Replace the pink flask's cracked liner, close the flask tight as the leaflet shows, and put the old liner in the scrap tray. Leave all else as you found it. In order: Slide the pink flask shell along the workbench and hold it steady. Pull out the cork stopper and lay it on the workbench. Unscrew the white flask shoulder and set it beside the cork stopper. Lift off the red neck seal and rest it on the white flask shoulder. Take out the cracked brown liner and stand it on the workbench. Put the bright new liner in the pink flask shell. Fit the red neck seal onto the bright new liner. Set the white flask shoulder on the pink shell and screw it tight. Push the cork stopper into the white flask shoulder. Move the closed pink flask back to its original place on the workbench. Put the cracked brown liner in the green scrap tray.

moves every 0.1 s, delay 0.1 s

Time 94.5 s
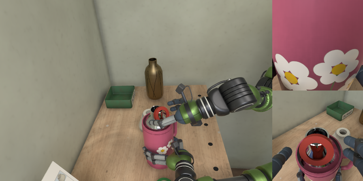C532 R510608381438550560570501572087t500447646i512552647m488551647e617617411 L506650386449518584585500552104t500559646i512438646m488438646e605638342

R500501498501507500500t500504500i500497500m500497500
R499502497502513501500t500511500i500489500m500489500
R499501496502512501500t500511500
Rt500511500i500489500m500489500
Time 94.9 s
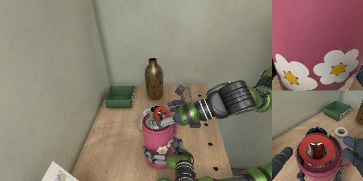C532 R510608380443549566576500565075t500454646i512546647m488546647e615613407 L506650386449518584585500552104t500559645i512438646m488438646e605638342

R501499500500502500500t500501500i500499500m500500499
Rt500511498i500492499m500492499
Rt500503500i500497500m500496500
Rt500505500i500495500m500495500
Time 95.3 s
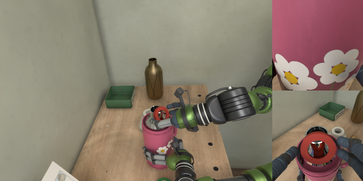C532 R510608380446549568578500562058t500463645i512538647m488538646e614612407 L506650386449518584585500552104t500559646i512438646m488438646e605638342

Rt500509499i500493499m500494499
Rt500518496i500487498m500488498
Rt500518495i500486497m500486497
Rt500512497i500489498m500490498
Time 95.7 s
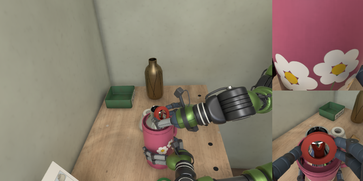C532 R510608380446549568578500562050t500468645i512535646m488535646e614612407 L506650386449518584585500552104t500559645i512438646m488438646e605638342

Rt500509499i500491499m500491499
R502498501t500505500i500494500m500494500
R503493500t500504500i500495500m500496500
R504487498t500504500i500496500
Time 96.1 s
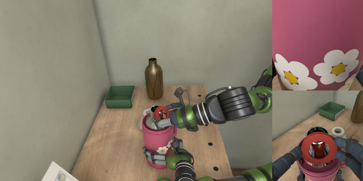C532 R510608380446549568578500562051t500467645i512535647m488535646e614612406 L506650386449518584585500552104t500559646i512438646m488438646e605638342

R505481497t500503500i500497500m500497500
R505478496500500499500t500502500m500498500
R503483498497499496500t500501500i500499500m500499500
R502489501493498493500
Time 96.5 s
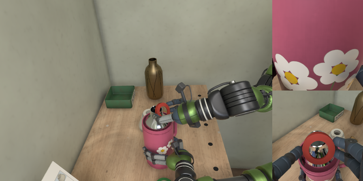C532 R511602379446549568578499562049t500468645i512534647m488533647e613610405 L506650386449518584585500552104t500559646i512438646m488438646e605638342

R500493504489497489500t500500499
R500495505487496486500
R500495505485495485500t500499500m500501500
R501495505485495485500t500501501m500499500
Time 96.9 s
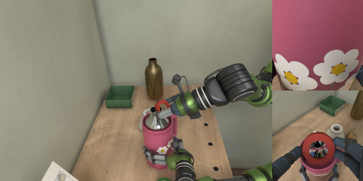C532 R511600379451564559575497566050t500467645i512534647m488533647e608607406 L506650386449518584585500552104t500559645i512438646m488438646e605638342

R501494505484495484500
R500495505485495484500t500502500m500499500
R499494505484495484500
R500495505485495484500
